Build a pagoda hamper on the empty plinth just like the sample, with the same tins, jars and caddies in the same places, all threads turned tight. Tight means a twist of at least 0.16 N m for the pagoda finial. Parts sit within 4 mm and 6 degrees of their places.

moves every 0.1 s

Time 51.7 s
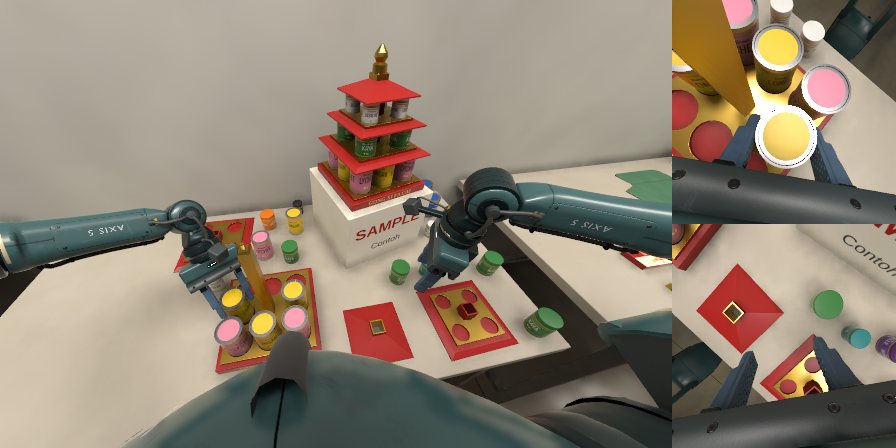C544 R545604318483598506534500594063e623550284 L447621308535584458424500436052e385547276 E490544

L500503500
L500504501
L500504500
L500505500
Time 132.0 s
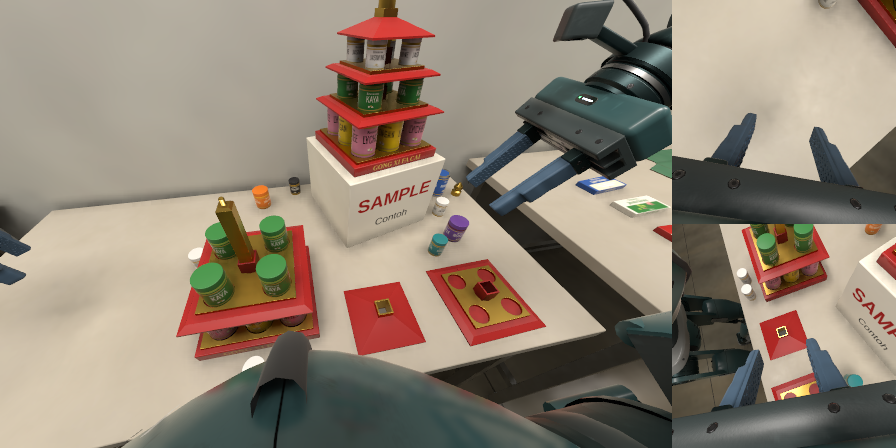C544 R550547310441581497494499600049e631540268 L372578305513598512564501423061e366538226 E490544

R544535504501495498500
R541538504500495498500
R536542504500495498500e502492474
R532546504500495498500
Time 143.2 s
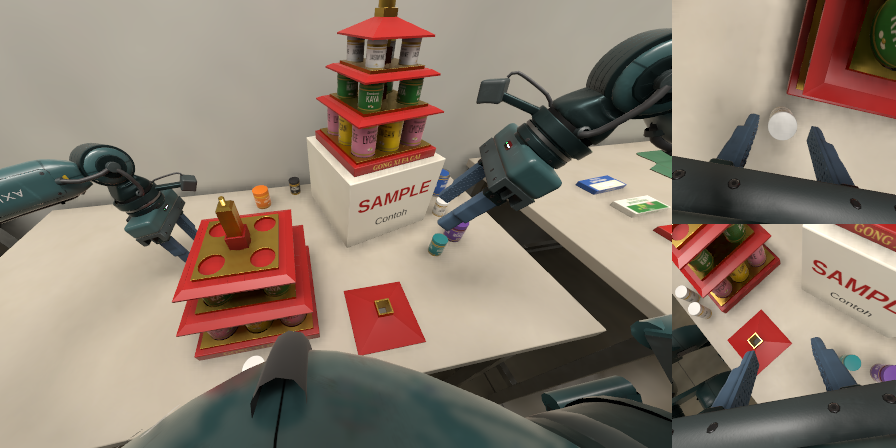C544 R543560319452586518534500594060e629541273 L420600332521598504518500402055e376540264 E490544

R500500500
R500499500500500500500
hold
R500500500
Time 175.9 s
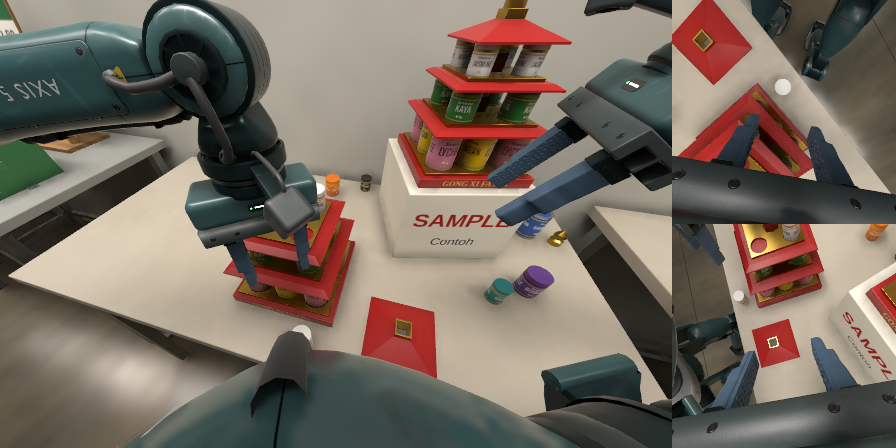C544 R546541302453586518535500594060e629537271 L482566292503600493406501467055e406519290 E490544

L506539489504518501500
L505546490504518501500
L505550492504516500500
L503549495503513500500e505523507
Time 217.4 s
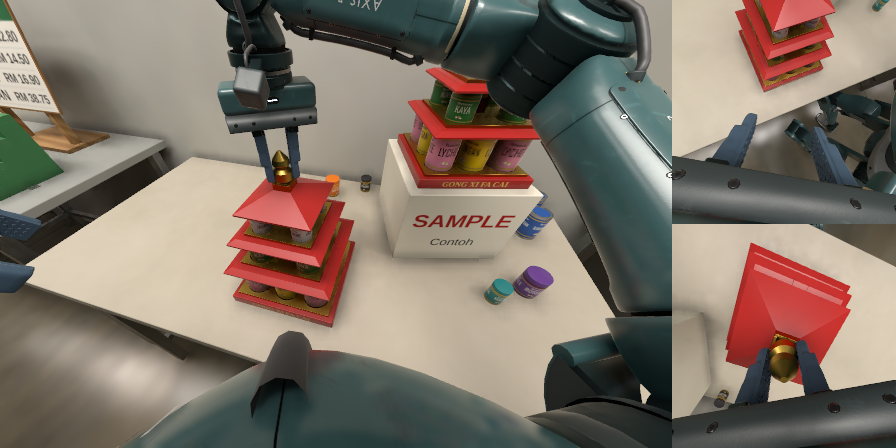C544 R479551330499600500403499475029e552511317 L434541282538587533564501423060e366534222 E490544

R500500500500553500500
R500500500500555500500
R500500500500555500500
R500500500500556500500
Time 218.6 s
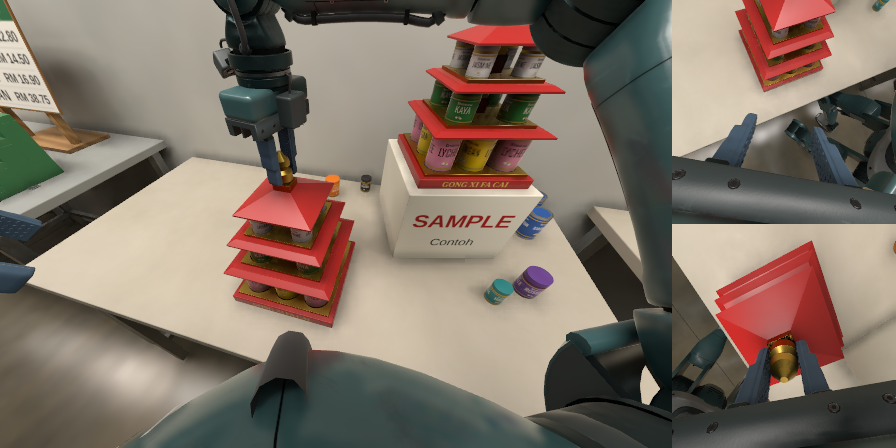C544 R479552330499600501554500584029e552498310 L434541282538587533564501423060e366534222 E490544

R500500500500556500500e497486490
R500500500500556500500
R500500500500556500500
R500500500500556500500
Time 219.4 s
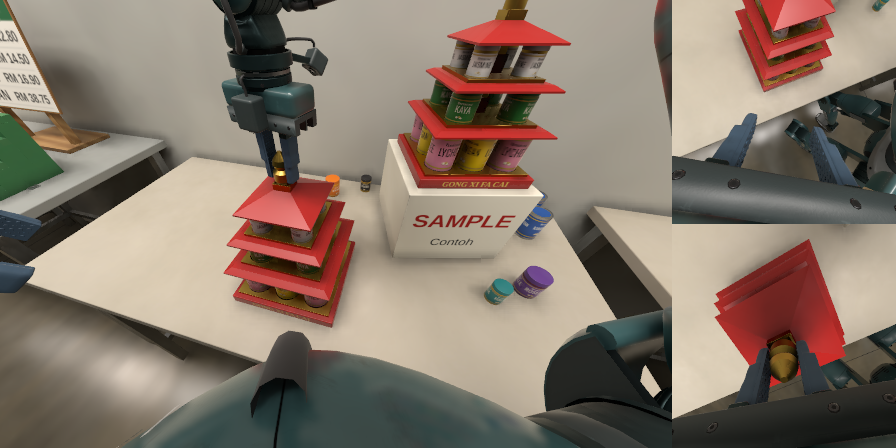C544 R479552330499600501582501443029e548487301 L434541282538587533564501423060e366534222 E490544

R501500500500555500500
R501500500500555500500
R501500500500551500500
R501500500500542500500
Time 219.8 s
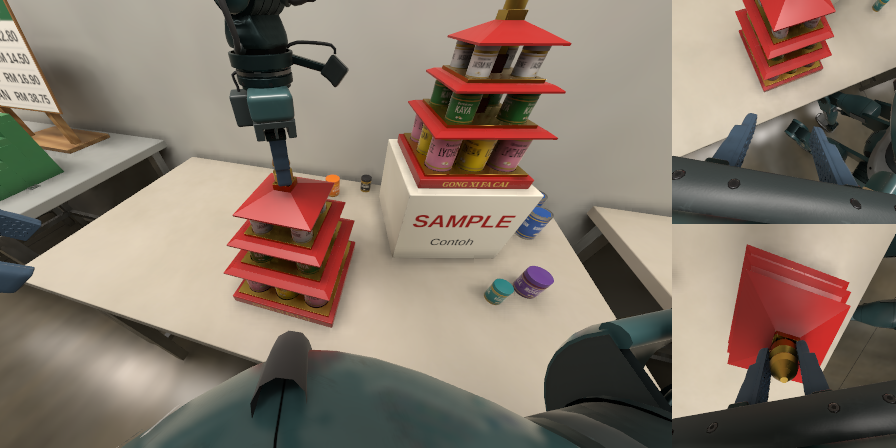C544 R479552330499600500520501402029e545483295 L434541282538587533564501423060e366534222 E490544

R501500500500528500500
R501500500500513500500
hold
hold
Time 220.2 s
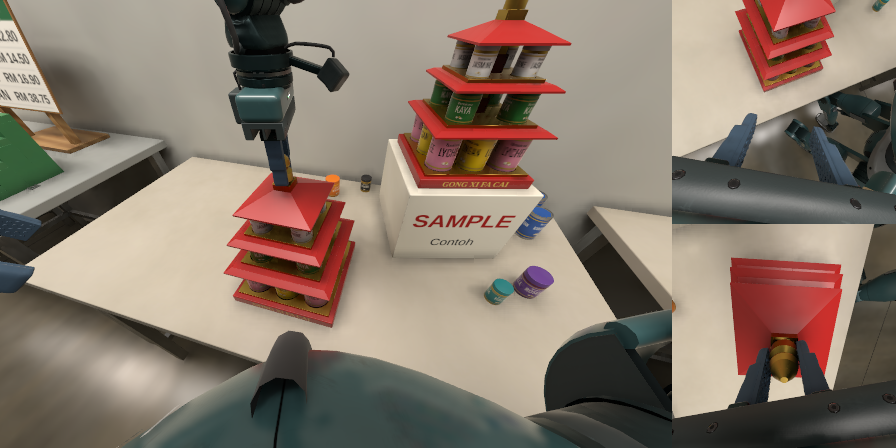C544 R479552330499600501502501400029e544481293 L434541282538587533564501423060e366534222 E490544

R501499500500500499513
hold
R501500500500499500500
R500500500
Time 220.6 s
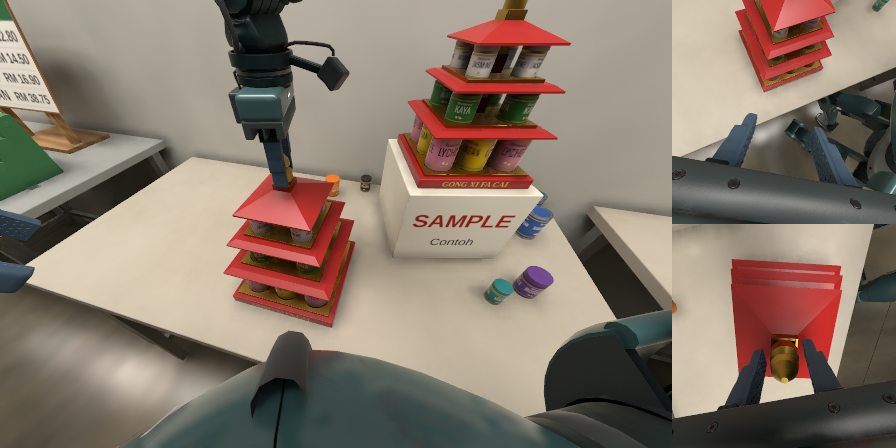C544 R480551330499600500502500400042e544481293 L434541282538587533564501423060e366534222 E490544

R500500500500497500500e498499499
R499499500500487500500
R499499500500473500500
R500500500500459500500
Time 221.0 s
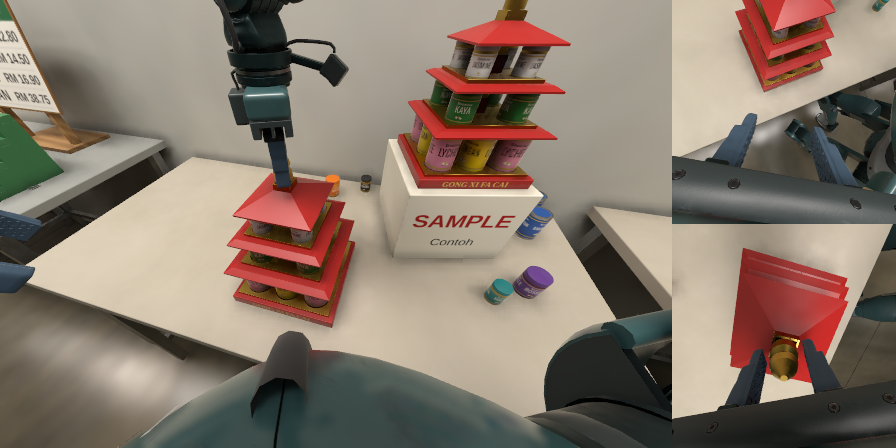C544 R479551330500600500529501404042e544482294 L434541282538587533564501423060e366534222 E490544

R500500500500450500500
R500500500500446500500
R500500500500445500500
R500500500500445500500e507511512
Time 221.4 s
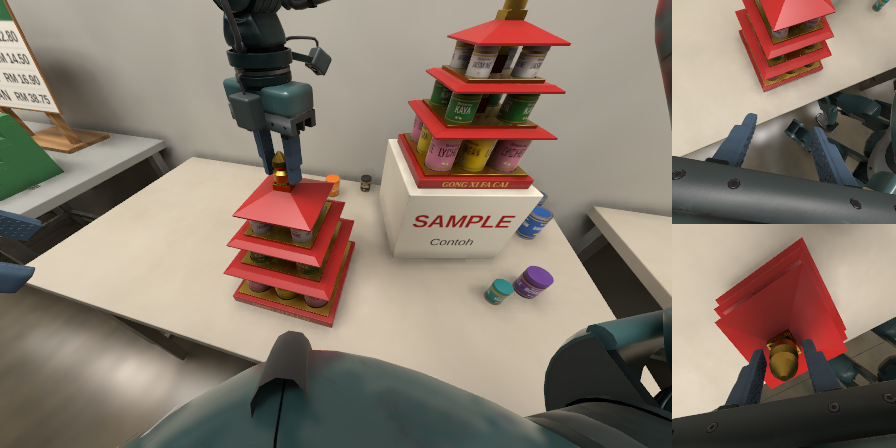C544 R479551330500600500588501452042e548487300 L434541282538587533564501423060e366534222 E490544

R500500500500445500500
R500500500500445500500
R500501500500446500500
R500500500500445500500
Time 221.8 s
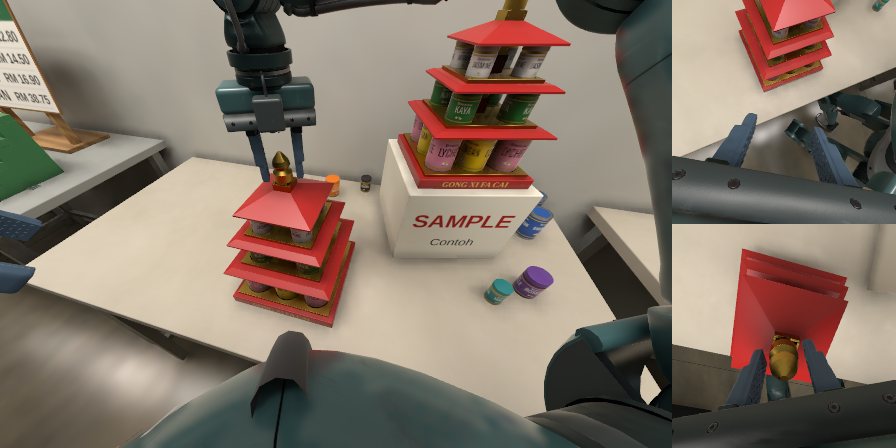C544 R479551330500600501596500529042e551492306 L434541282538587533564501423060e366534222 E490544

R500500500500445500500e504512509
R500500500500445500500
R500500500500445500500
R500500500500444500500
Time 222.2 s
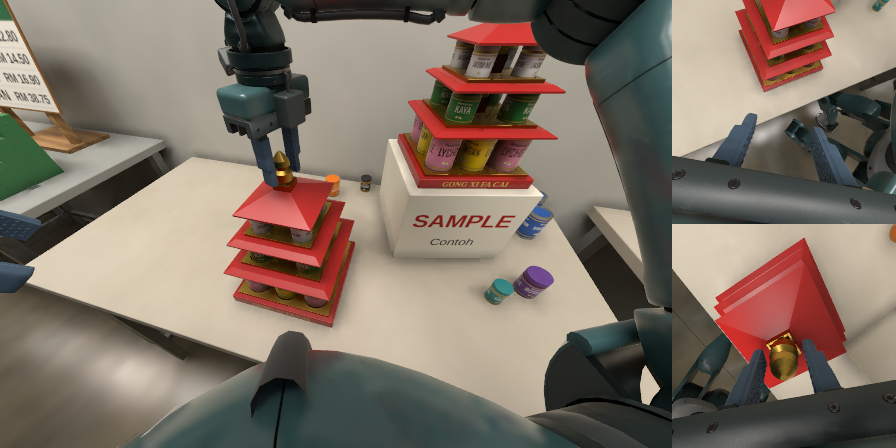C544 R479551330499600501545499589042e552498310 L434541282538587533564501423060e366534222 E490544

R500500501500445500500e502511507
R500501500500445500500
R500500500499445500500
R500500500500444500500
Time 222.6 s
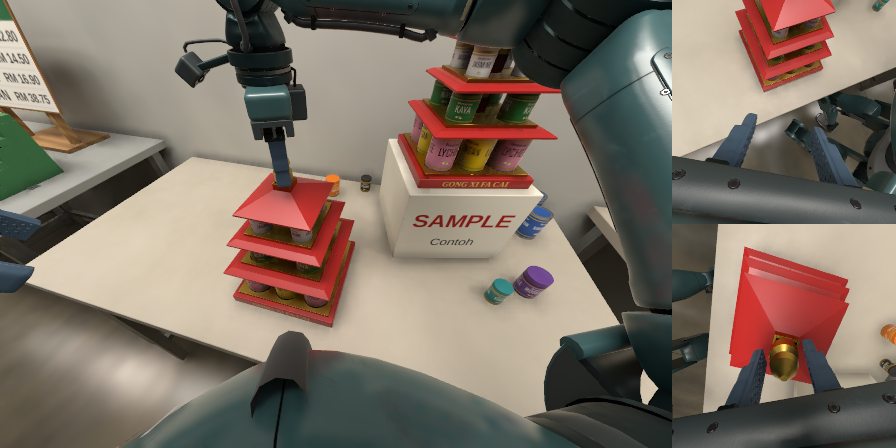C544 R479551330499600500467500595042e553503313 L434541282538587533564501423060e366534222 E490544

R500500500500445500500e500509505
R500501500500445500500
R500500500500445500500
R500500500500445500500
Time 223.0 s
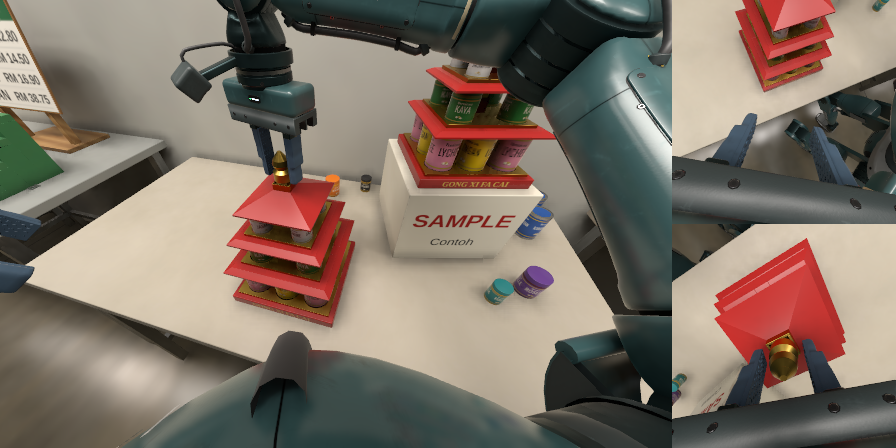C544 R479551330499600500410499543042e553508315 L434541282538587533564501423060e366534222 E490544

R500500500500445500500
R500501500500444500500e499507503
R500500500500447500500
R500500500500454500500
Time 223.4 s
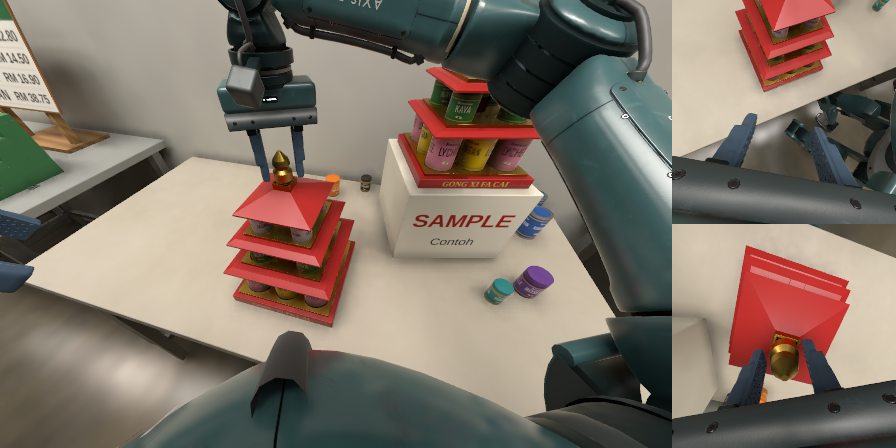C544 R479551330499600500406499467042e553511317 L434541282538587533564501423060e366534222 E490544

R500500500500464500500
R500500500500479500500
hold
hold
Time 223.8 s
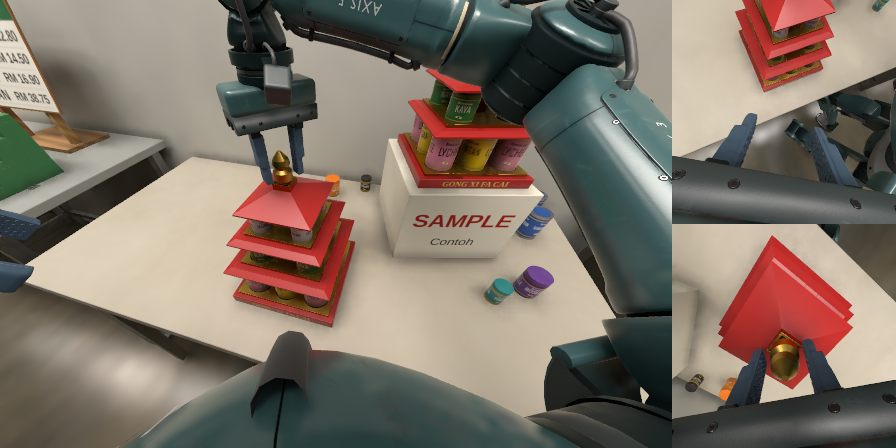C544 R479551330499600500417499444042e552513318 L434541282538587533564501423060e366534222 E490544

hold
R500500500500500500474
hold
hold
hold
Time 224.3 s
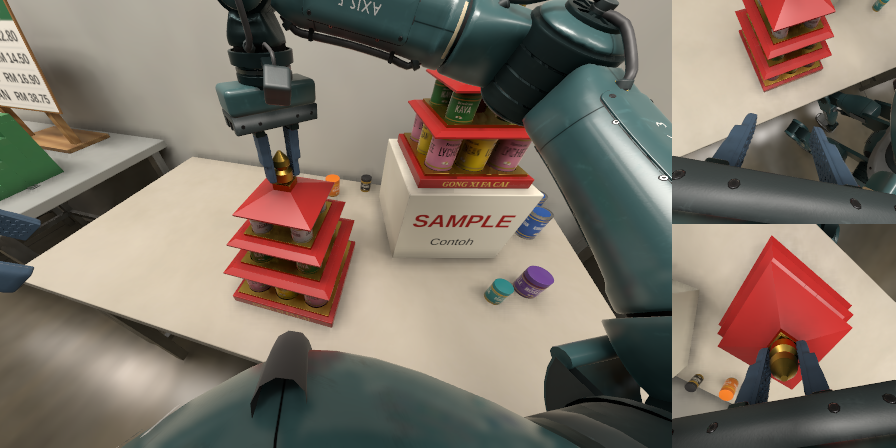C544 R479551330499600500417499444028e552513318 L434541282538587533564501423060e366534222 E490544

hold
hold
R501500500500507499500
R501500500500520499500
R500500500500535500500
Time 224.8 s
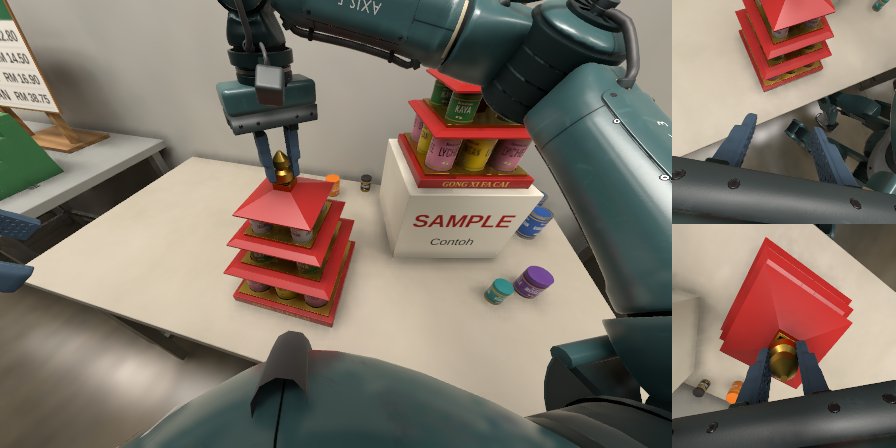C544 R479551330499600500411499455028e552513318 L434541282538587533564501423060e366534222 E490544

R500500500500546500500
R500500500500552499500e501489495
R500500500500554499500
R500500500500556500500
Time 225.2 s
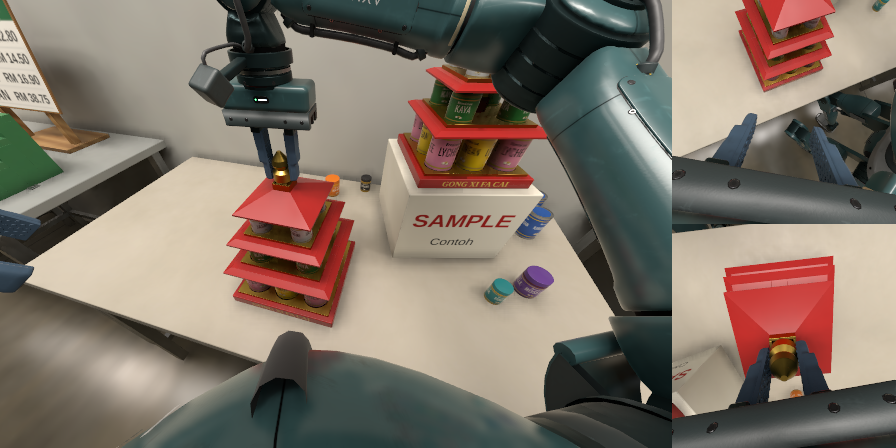C544 R479551330499600500403499524028e553509316 L434541282538587533564501423060e366534222 E490544

R500500500500556500500
R500500500500556499500
R500500500500555499500e499488494
R500500500500555500500
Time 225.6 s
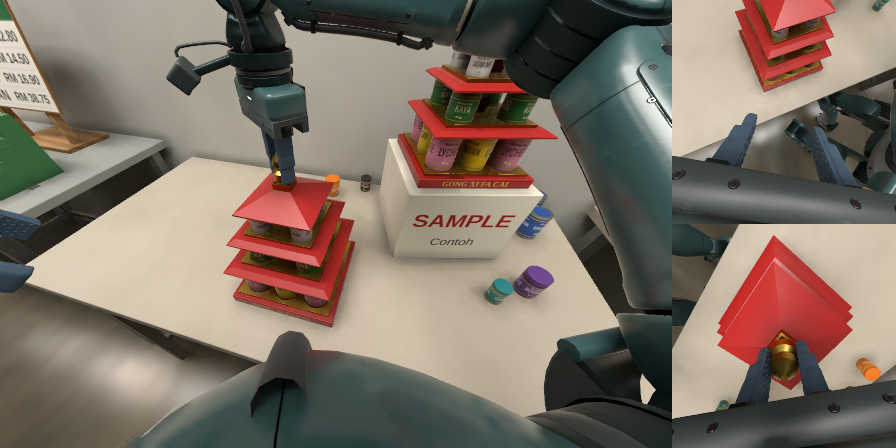C544 R479551330499600501450499587028e553505314 L434541282538587533564501423060e366534222 E490544

R500500500500556500500
R500500501500555500500e498487492
R500500501500556500500
R500500501500556500500
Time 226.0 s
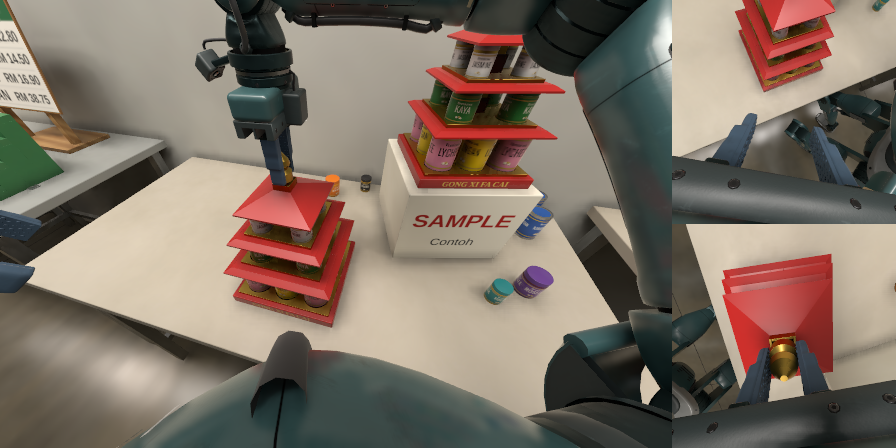C544 R479551330499600501528499596028e553500311 L434541282538587533564501423060e366534222 E490544

R500500501500555500500
R500500501500555500500
R500500501500555500500e496486490
R500500501500556500500
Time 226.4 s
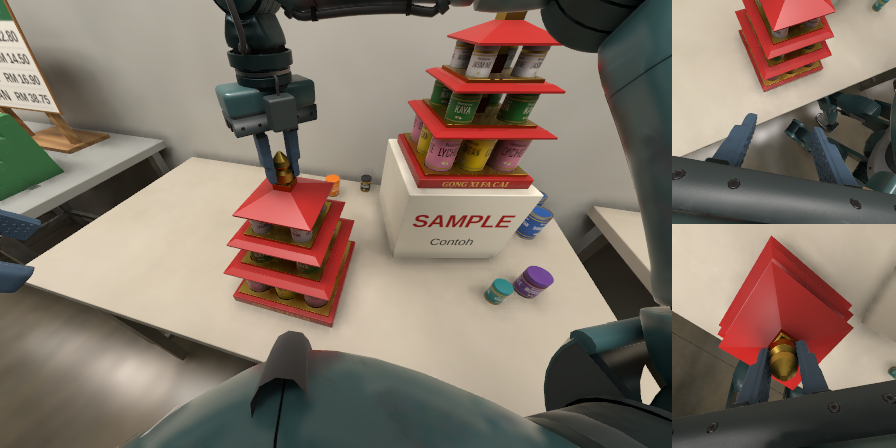C544 R479551330499600501588500548028e552495307 L434541282538587533564501423060e366534222 E490544

R500500501500556500500
R500500501500555500500
R500500501500555500500e494486487
R501500501500556500500
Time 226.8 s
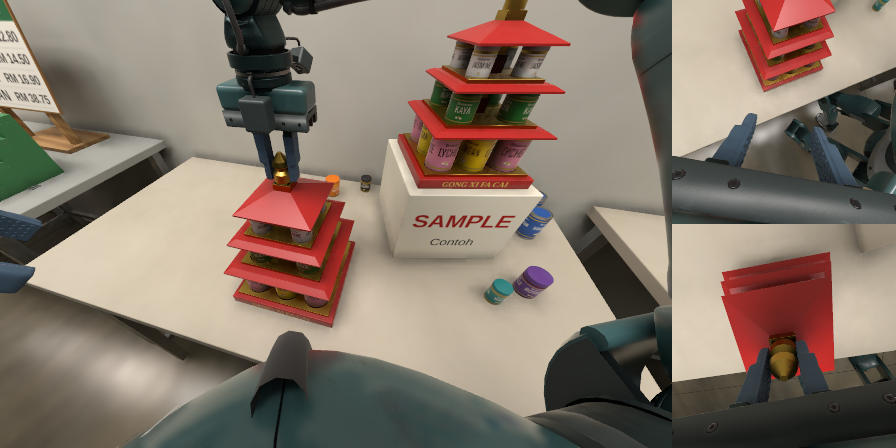C544 R479552330500600500595501470028e549489303 L434541282538587533564501423060e366534222 E490544

R501500501500556500500
R501500501500556500500
R501500501500556500500
R501500501500550499500
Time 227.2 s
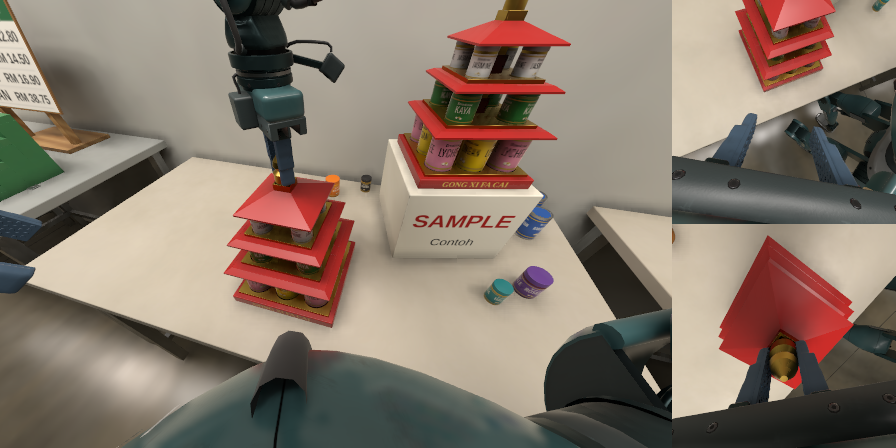C544 R479552330499600500544501410028e547484297 L434541282538587533564501423060e366534222 E490544

R501500500500542499500
R501500500500528500500
R501500500500514500500
hold
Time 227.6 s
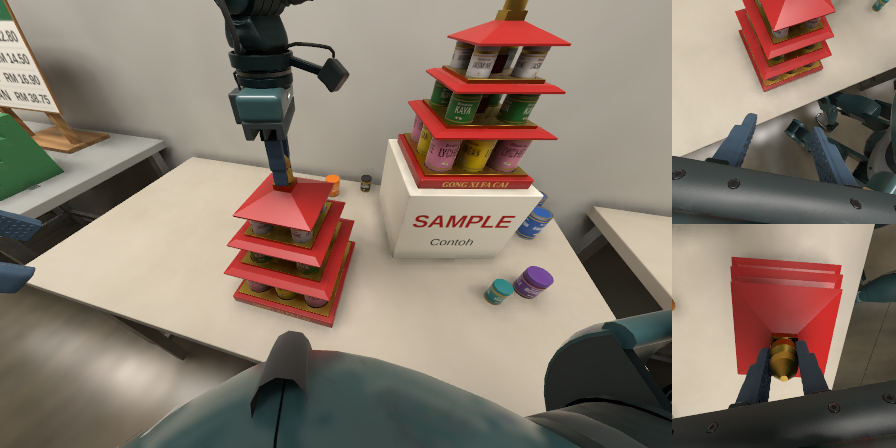C544 R479552330499600500502500400028e544482294 L434541282538587533564501423060e366534222 E490544

hold
R501500500500499499514
hold
hold
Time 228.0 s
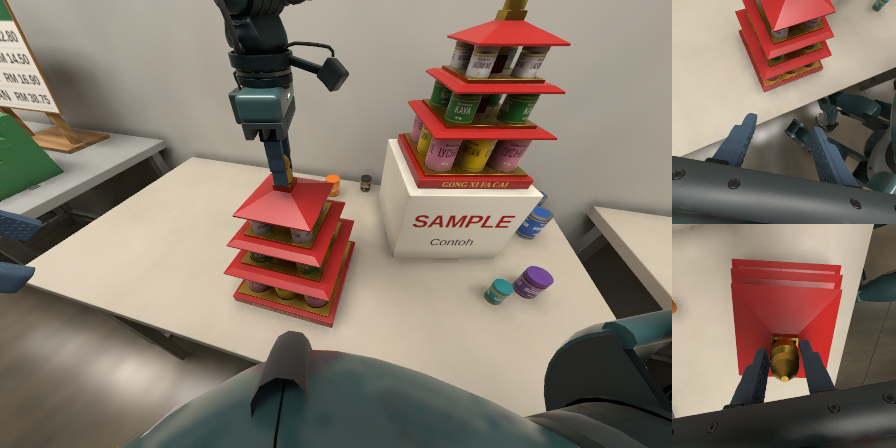C544 R480552330500600500502500400039e544482294 L434541282538587533564501423060e366534222 E490544

R500500500
R500500500500497500500
R500500500500486500500e501501501
R500499500500473500500
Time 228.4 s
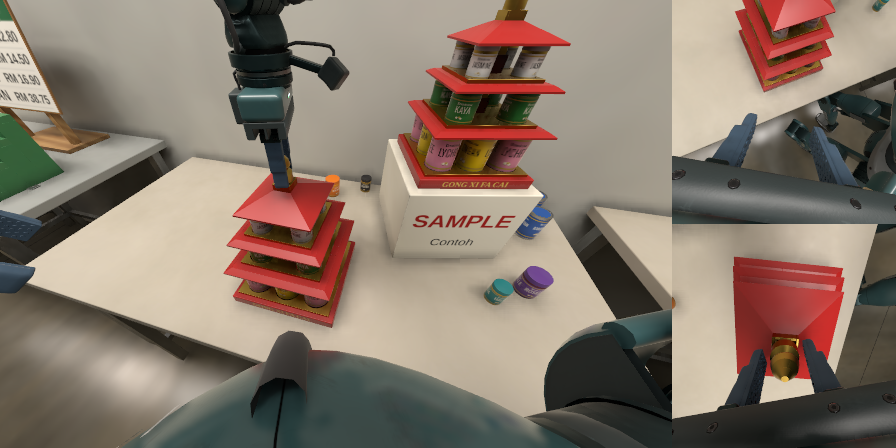C544 R480551330500600500510501401042e544482294 L434541282538587533564501423060e366534222 E490544

R500499500500460500500
R500500500500450500500
R500500500500446500500
R499500500500445500500
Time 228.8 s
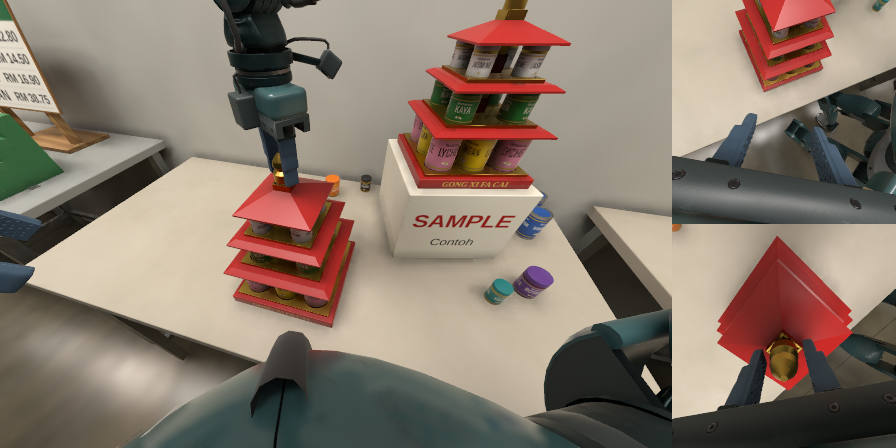C544 R480551330500600501569501428042e548486299 L434541282538587533564501423060e366534222 E490544

R500500500500444500500
R500500500500444500500e506512512
R500500500500445500500
R500500500500445500500
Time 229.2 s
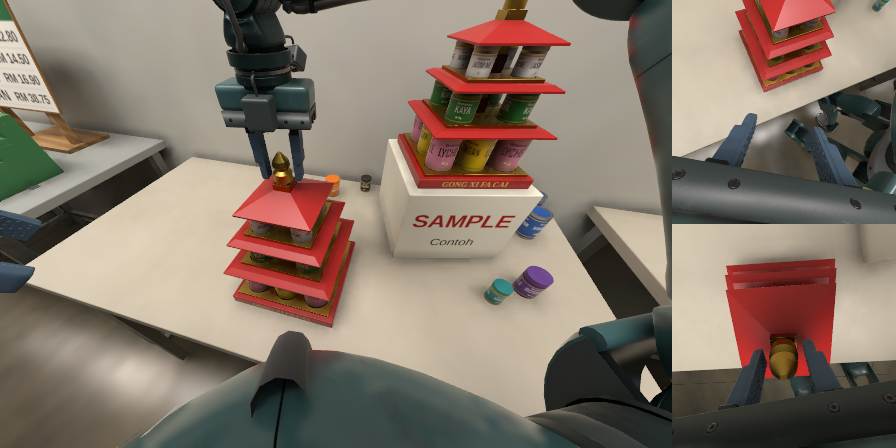C544 R479551330500600501600500500042e550491305 L434541282538587533564501423060e366534222 E490544

R500500500499445500500
R500500500499445500500e503512509
R500500500500444500500
R500500500500445501500
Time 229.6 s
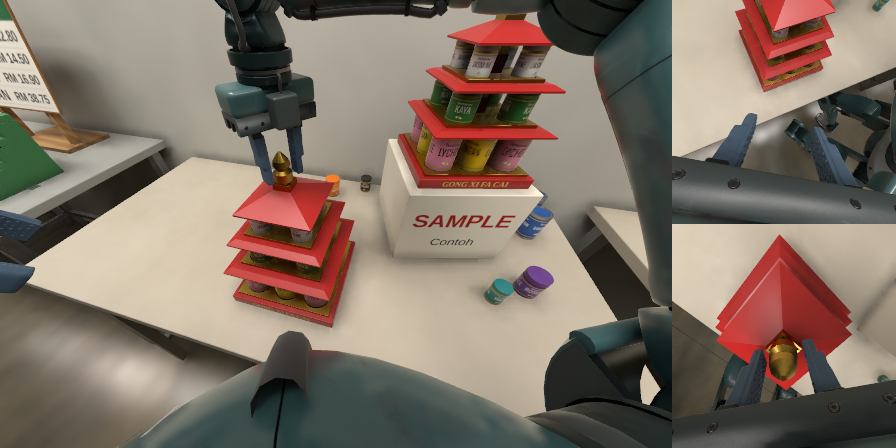C544 R479551330500600500570500572042e552497309 L434541282538587533564501423060e366534222 E490544

R500501500500445500500
R500501501500445500500e501511507
R500500500500444500500
R500500500500444500500
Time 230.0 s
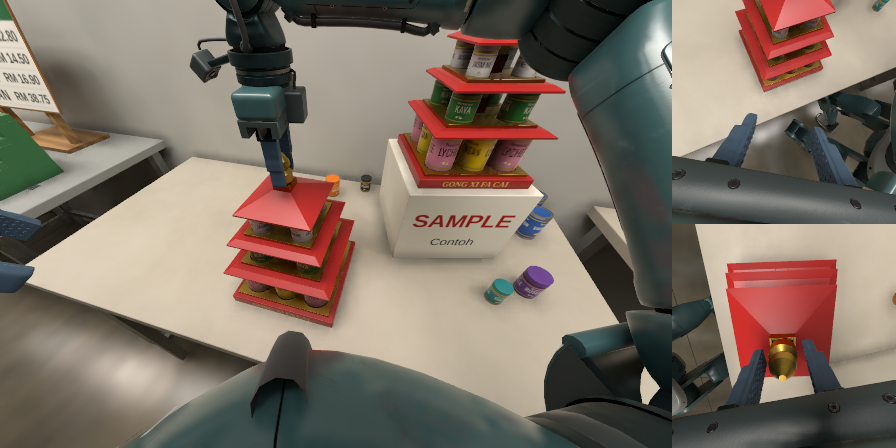C544 R480551330499600500497500600042e553502312 L434541282538587533564501423060e366534222 E490544

R500500500500444500500
R500500500500445500500
R500500500500445500500e500509505
R500500500500444500500
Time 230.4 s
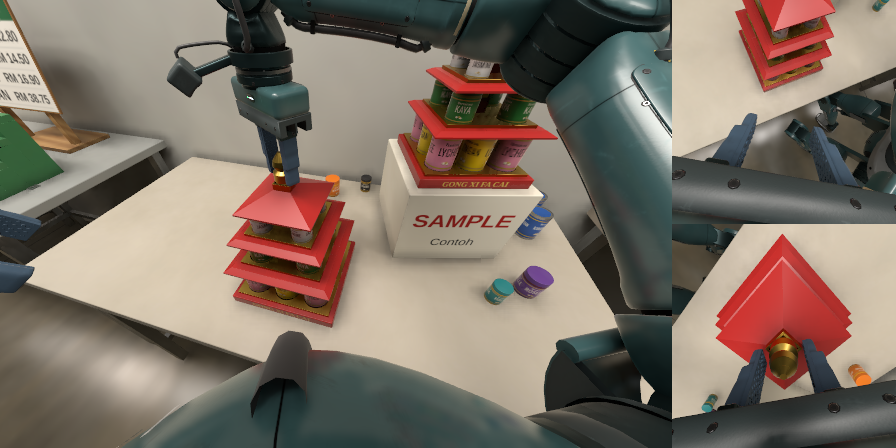C544 R479551330499600501426499568042e553507315 L434541282538587533564501423060e366534222 E490544

R500500500500444500500
R500500500500445500500
R500500500500445500500e499508503
R500500500500446500500
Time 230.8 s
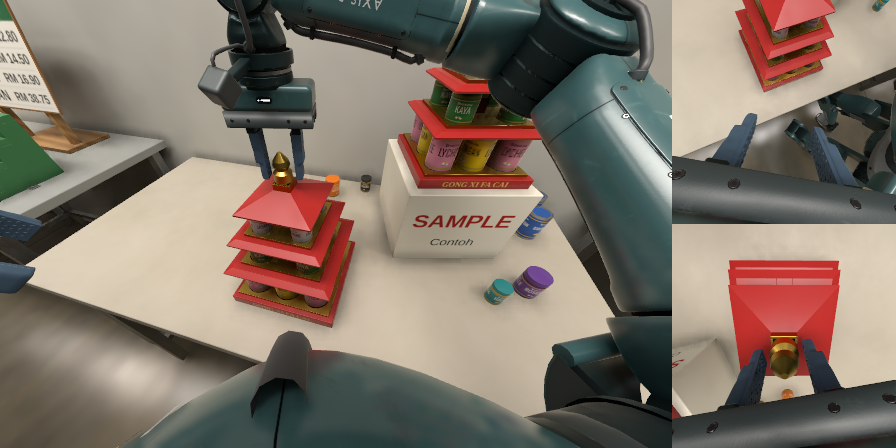C544 R480551330499600501400499494042e553511317 L434541282538587533564501423060e366534222 E490544

R500500500500454500500
R500500500500464500500
R500501500500479500500
hold
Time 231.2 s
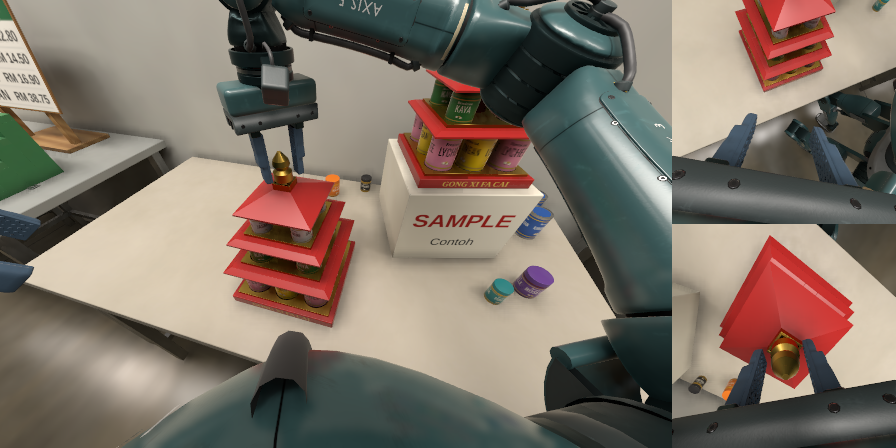C544 R480551330499600500417499445042e552514318 L434541282538587533564501423060e366534222 E490544

R500500500500499499500
hold
R500500500500500500500
R500500500500500500474
